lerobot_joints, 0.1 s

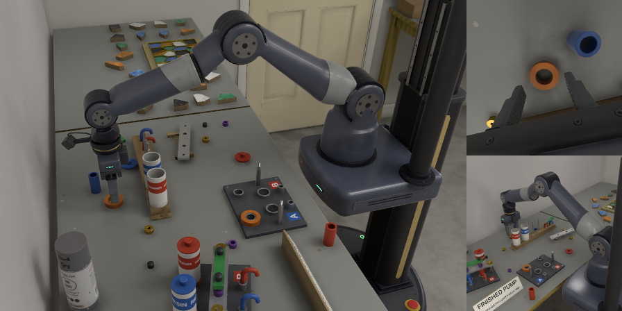R joints 1 65 43 0 72 -1, 687 -7 43, 0 0 -100, 0 -100 0, 58. Torso joints 420. Base. Camera 702 975 808, -25 -78 -57, -96 30 2
{"j1.pos": 0.8, "j2.pos": 65.0, "j3.pos": 43.3, "j4.pos": 0.3, "j5.pos": 71.8, "j6.pos": -0.7, "grip.pos": 53, "t1.pos": 419.8, "forward.pos": 0.0, "left.pos": 0.0, "turn_left.pos": 0.0}

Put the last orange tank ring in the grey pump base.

{"j1.pos": 0.8, "j2.pos": 65.5, "j3.pos": 43.1, "j4.pos": 0.2, "j5.pos": 71.3, "j6.pos": -0.8, "grip.pos": 53, "t1.pos": 419.8, "forward.pos": 0.1, "left.pos": 0.0, "turn_left.pos": 0.0}
